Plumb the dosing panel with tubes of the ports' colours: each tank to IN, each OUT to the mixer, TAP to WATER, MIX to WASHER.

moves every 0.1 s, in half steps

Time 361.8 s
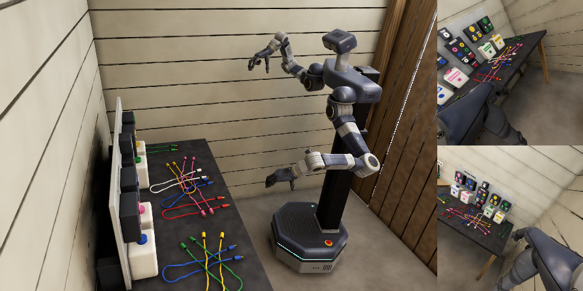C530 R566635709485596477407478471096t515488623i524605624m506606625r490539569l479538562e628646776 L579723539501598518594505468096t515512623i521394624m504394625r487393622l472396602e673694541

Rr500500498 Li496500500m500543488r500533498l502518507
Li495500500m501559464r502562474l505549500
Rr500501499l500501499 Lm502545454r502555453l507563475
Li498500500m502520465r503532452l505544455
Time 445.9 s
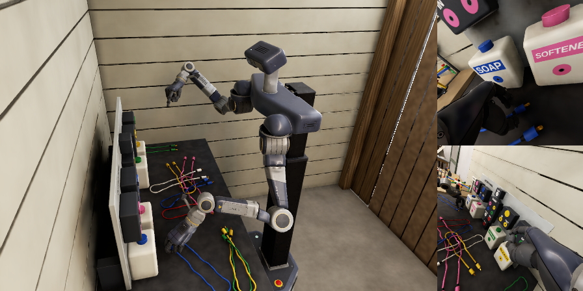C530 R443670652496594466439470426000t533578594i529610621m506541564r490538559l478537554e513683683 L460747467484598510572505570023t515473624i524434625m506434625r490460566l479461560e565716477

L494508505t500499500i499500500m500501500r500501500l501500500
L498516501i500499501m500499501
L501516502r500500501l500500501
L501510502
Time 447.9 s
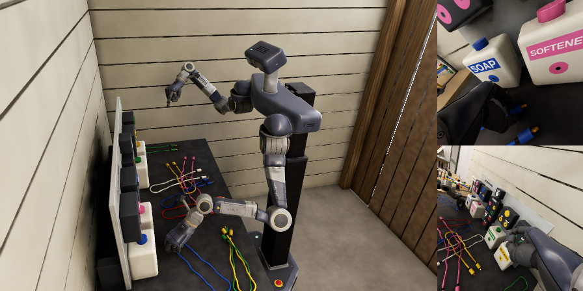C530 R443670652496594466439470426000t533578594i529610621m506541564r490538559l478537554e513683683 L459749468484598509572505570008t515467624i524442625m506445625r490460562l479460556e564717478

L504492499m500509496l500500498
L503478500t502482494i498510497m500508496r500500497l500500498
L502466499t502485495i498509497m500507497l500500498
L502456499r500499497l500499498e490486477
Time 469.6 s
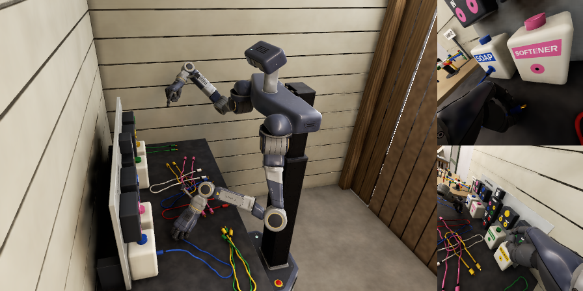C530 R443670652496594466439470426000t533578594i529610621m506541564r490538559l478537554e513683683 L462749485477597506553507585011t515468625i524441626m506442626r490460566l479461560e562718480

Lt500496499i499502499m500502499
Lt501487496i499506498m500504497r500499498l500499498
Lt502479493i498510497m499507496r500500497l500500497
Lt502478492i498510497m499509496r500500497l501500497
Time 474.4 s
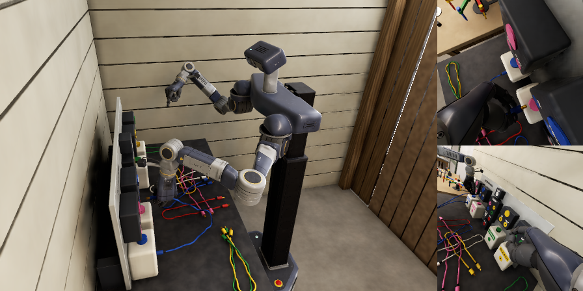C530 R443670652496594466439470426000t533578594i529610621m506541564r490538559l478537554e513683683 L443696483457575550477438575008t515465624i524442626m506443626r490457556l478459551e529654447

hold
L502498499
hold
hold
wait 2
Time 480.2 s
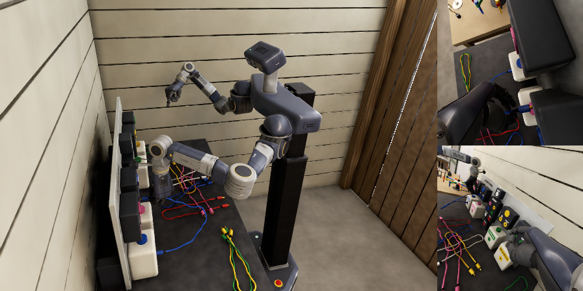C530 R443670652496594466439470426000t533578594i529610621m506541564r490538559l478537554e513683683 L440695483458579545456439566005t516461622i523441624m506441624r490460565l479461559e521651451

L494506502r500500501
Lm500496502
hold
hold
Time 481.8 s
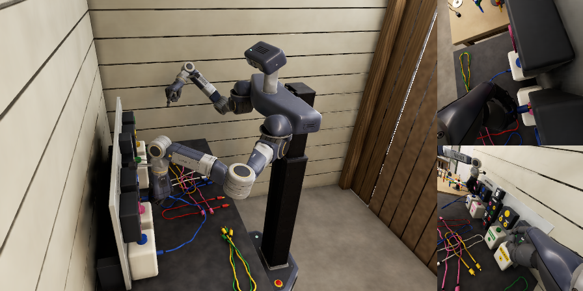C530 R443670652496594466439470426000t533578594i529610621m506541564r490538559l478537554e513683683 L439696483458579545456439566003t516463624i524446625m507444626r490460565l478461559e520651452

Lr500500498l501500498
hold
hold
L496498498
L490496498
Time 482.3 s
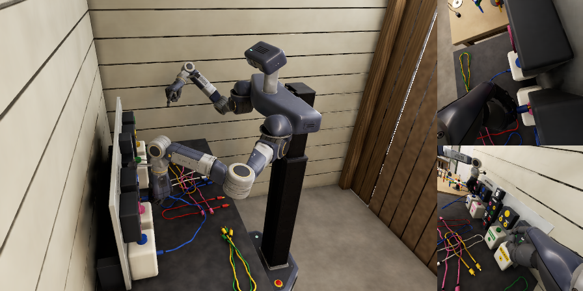C530 R443670652496594466439470426000t533578594i529610621m506541564r490538559l478537554e513683683 L439695483458579545456439566003t515463624i523446625m507444626r490460563l479461557e520651452

L486494496
L485496495
L486498496
hold
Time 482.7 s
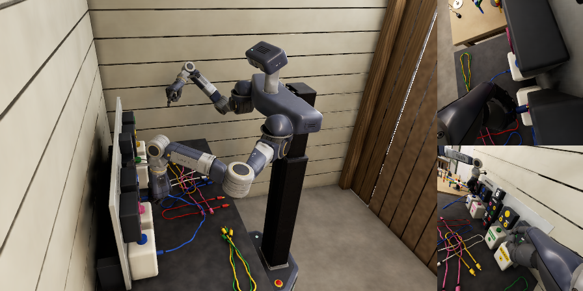C530 R443670652496594466439470426000t533578594i529610621m506541564r490538559l478537554e513683683 L438695483459579545456439566003t514463624i523445625m507444626r490460563l479461557e518651453

hold
L482500497
L476500494
L472500495
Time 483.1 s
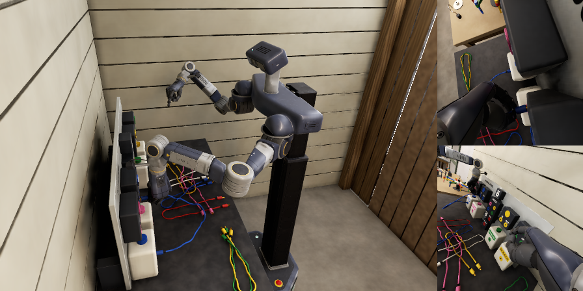C530 R444670652496594466439470426000t533578594i529610621m506541564r490538559l478537554e512683683 L437695482459579545456440566004t512462624i523443626m507444626r490460563l479461557e518651454

L469500495
L477502498
Lt509493499
Lt510492499i499506498
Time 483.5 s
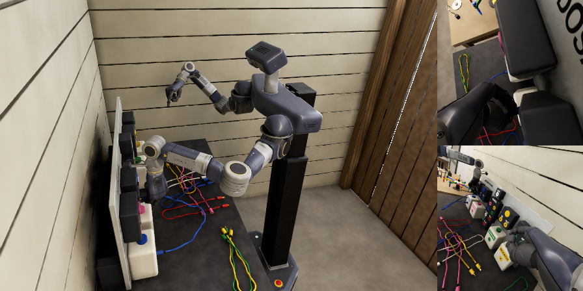C530 R443670652496594466439470426000t533578594i529610621m506541564r490538559l478537554e512683683 L435695482459579545456440566002t505460623i524443626m507443626r490460563l479461557e516651454

hold
L487502503t511491498i499507498m499508497r500499499l500499499
L483502504
L478504505t511492499
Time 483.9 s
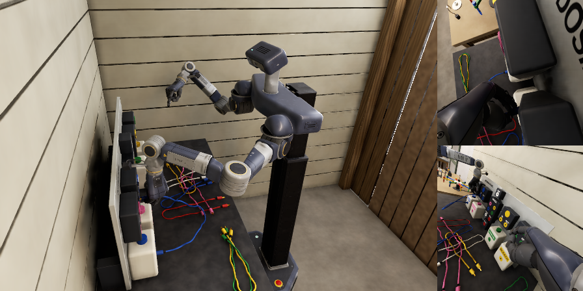C530 R443670652496594466439470426000t533578594i529610621m506541564r490538559l478537554e512683683 L435695482459579545456440566001t504459622i524443626m506442626r490459562l479460556e516651455

L471506506
L464506510t511491498i498508497m499509496
L461506510t512490498i498509497m499510496r500500499e477494517
L458508510t513489497i498510496m500512495
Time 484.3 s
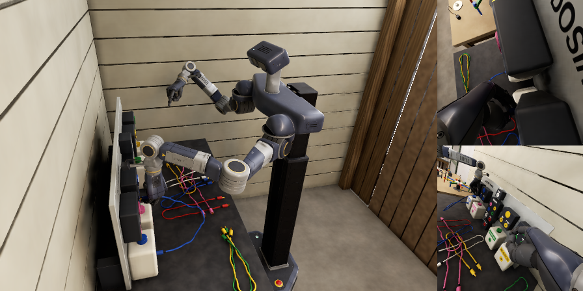C530 R444669652495594466440470426000t533578594i529610621m506541564r490538559l478537554e512683683 L434695482460580544455440566001t502457621i524442627m505441627r490459562l479460556e514650456

hold
Lt514488497i498512496m500514495l500500499
Lt514487497i498513496r500500499
hold
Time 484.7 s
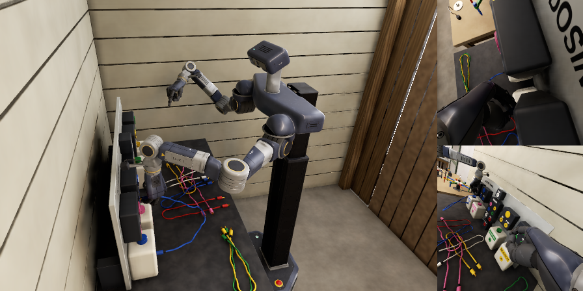C530 R444669652495594466439470426000t533578594i529610621m506541564r490538559l478537554e513683683 L434695482460580544454441566000t501456621i525442627m505440627r490459561l478460555e513650457

L464508510t515486496i497514495m501516494r500499499
L471508509t515485495m501516493l500500499
L479508510t515484494i496515494r500499499
L492506509t515483494m499517492
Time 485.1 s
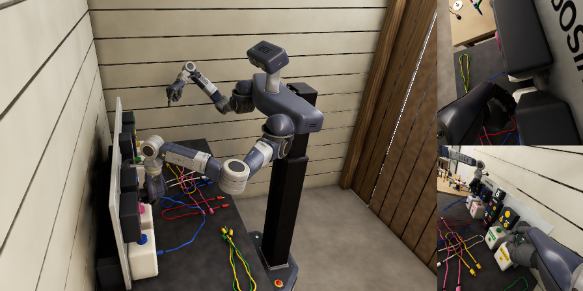C530 R444670652496594466439470426000t533578594i529610621m506541564r490538559l478537554e513683683 L434695482460580544455440566000t502456621i525442627m506440627r490458560l478460554e514650456

L505506509t515482493i496516494m499518492
L516504510
L523504509t514480492r500500499l501499499
L520502512t512487495i497510496m499511494r500501501l501500501
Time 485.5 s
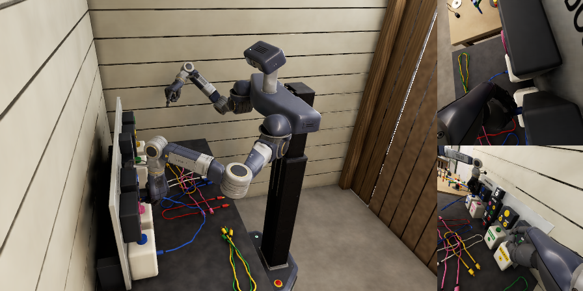C530 R442670652496594466439471426000t533578594i529610621m506541564r490538559l478537554e513683683 L436695482457579544456439566000t506458622i524445626m507443627r490458559l478460554e518651453

L515502511t509501500i499499498m499501497r500500502l501501503
Lt505512502i501491500m500492500r500503504l500501504
Lt503514503i501489501m500490501r500502504
Lt502515503i500490502m501490502l500500502
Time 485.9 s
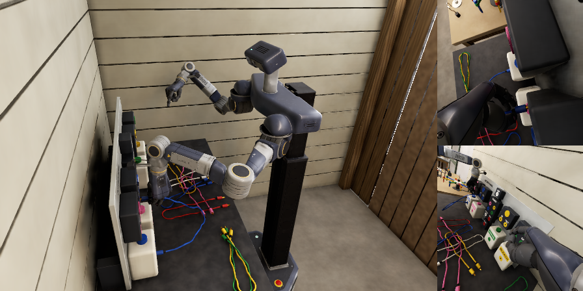C530 R443670652496594466439470426000t533578594i529610621m506541564r490538559l478537554e513683683 L438695483458579545456439566014t515467624i524438625m506438625r491461564l479460558e519652453

Lt501508501i499496500m500493501r500500502l500500502
Lt500502500i499500500m500498500
Li500501500m500501500r500499501
Lr500499501
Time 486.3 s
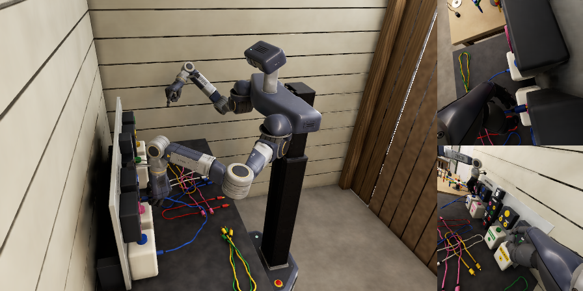C530 R443670652496594466439470426000t533578594i529610621m506541564r490538559l478537554e513683683 L438696483458579545456439566021t515471625i523436626m506435625r491460565l478460559e519652453

L504498499
L509496498
L516492497
L527486495e519492489
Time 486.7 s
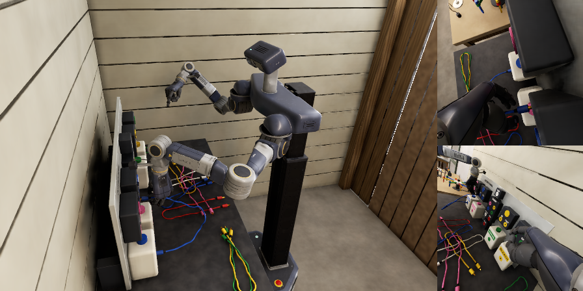C530 R443670652496594466439470426000t533578594i529610621m506541564r490538559l478537554e513683683 L439695483458579545456439566020t515471625i524436626m506436626r491460566l479460559e520652452

L536482496e527490485
L533482495e524488488
L526486496e515492493
L514494498e507500496
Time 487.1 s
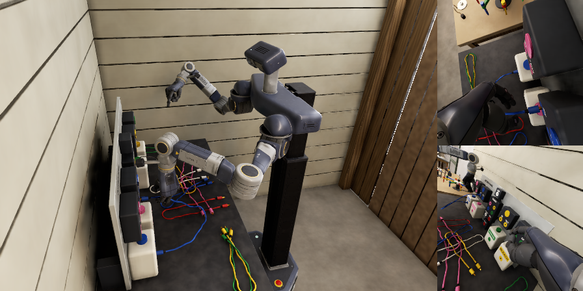C530 R443670652496594466439470426000t533578594i529610621m506541564r490538559l478537554e513683683 L446691482458579545456439566020t515471625i524436626m506436626r491460566l479460559e525649449

L506498500
hold
hold
L497502500t500498500i500501500m500501500
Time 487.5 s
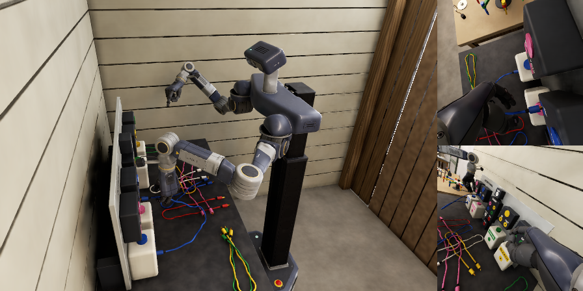C530 R443670652496594466439470426000t533578594i529610621m506541564r490538559l478537554e513683683 L446691482458579545456439566020t515471625i524436626m506436626r491460566l479460559e526649449

L490506501t500499500
L481512503t500492498i500505499m500504499
L477514504t500499500i500501500m500501500
L479512503501500502500m500501500
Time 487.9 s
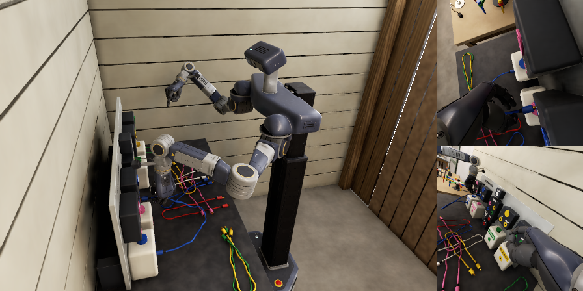C530 R443670652496594466439470426000t533578594i529610621m506541564r490538559l478537554e513683683 L441694483458579545456439566013t515467624i524439625m506438625r491460566l479460559e522650451

L484510503t500502501
L491506502
L496504501
hold
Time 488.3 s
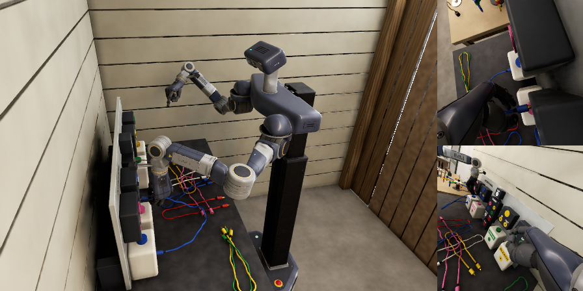C530 R443670652496594466439470426000t533578594i529610621m506541564r490538559l478537554e513683683 L439696483458578545457438566015t515468625i524438626m506438625r491460566l479460559e520652452

L502500499
Lt500495500i500505500m500504500
Lt500494500i500506500m500505500
Lt500494500i500506500m500505500
Lt500494500i500507500m500506500
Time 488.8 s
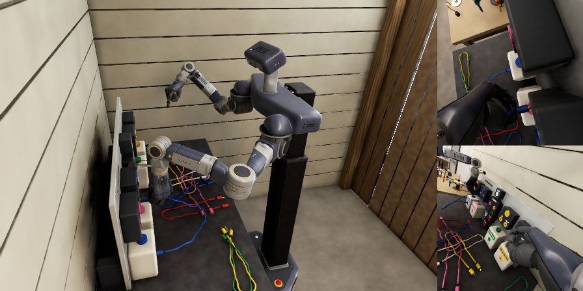C530 R443670652496594466439470426000t533578594i529610621m506541564r490538559l478537554e513683683 L439696483458578545457439566007t515464625i524442626m507441626r491460566l479460559e520652452

Lt500499499i500506499m500506499
Li500505499m500507499
Li500501499m500508499
Lm499507499
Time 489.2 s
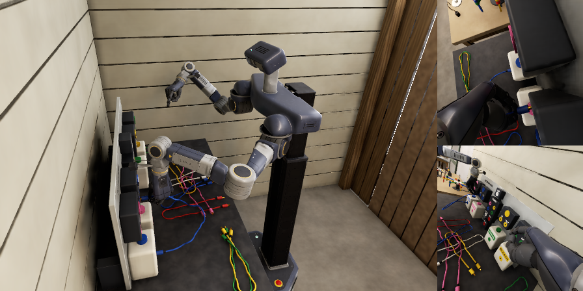C530 R443670652496594466439470426000t533578594i529610621m506541564r490538559l478537554e513683683 L439696483458578545457439566004t515466625i524447626m507445627r491460566l479460559e520652452

Lt500492498i499504499m499505498
Lt501490497i499506498m499505496r500500499l500500499
Lr499500498
Ll500500498
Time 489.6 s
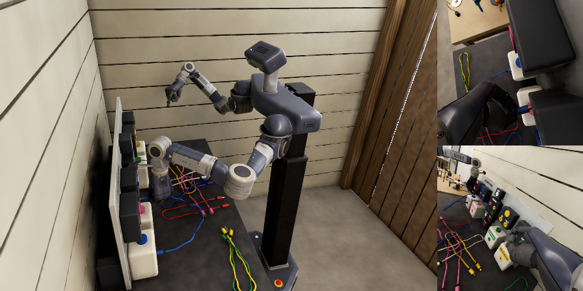C530 R443670652496594466439470426000t533578594i529610621m506541564r490538559l478537554e513683683 L439696483458578545457439566003t515465625i524448625m506446626r491460565l478460559e520652452

Lr500500498
hold
hold
L494498500
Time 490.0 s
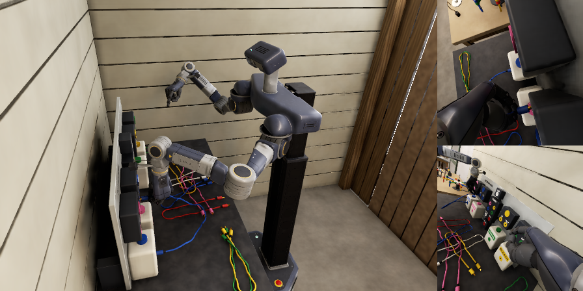C530 R443670652496594466439470426000t533578594i529610621m506541564r490538559l478537554e513683683 L439696483458578545456439566003t515465624i524448625m506446626r490460563l478460557e520652452

L489496499
L485494497
L482494497
hold
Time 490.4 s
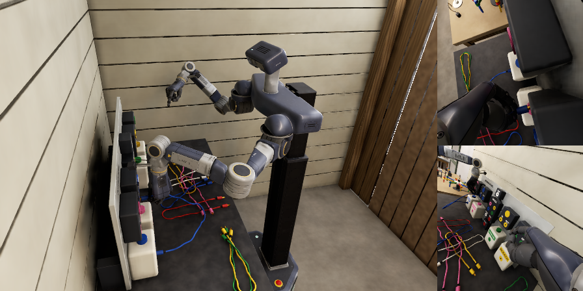C530 R443670652496594466439470426000t533578594i529610621m506541564r490538559l478537554e513683683 L439695483459579545456439566003t514464624i524447625m506446626r490460563l478460557e519651453

hold
hold
L479500497
L473502497
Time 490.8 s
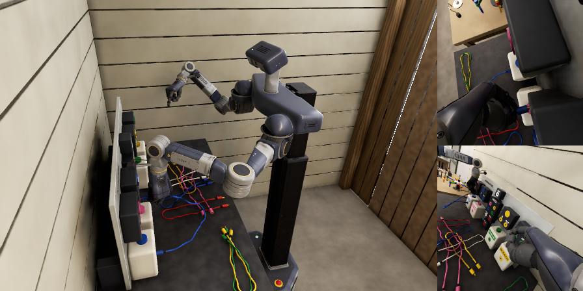C530 R443670652496594466439470426000t533578594i529610621m506541564r490538559l478537554e513683683 L439695483459579545456439566003t514464624i524447625m506446626r490460563l478460557e518651453

L469502498
L469504498
hold
hold
